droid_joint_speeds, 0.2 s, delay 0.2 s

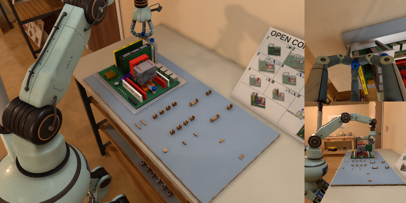R joints -25 40 54 -4 77 160, 563 266 123, 0 0 -100, -69 -72 0, 17, tips 0 -16 131, 14 8 132, -15 7 132. Torso joints 208. Base. Camera -37 -581 726, 42 56 -71, 78 -63 -4

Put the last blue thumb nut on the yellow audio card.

[0.00, 0.00, -0.02, 0.00, 0.02, -2.15, 0.85, 0.000, 0.000, 0.000, 0.000, 0.000, 0.000, 0.000, 0.000, 0.000, 0.000, 0.000, 0.000, 0.00]
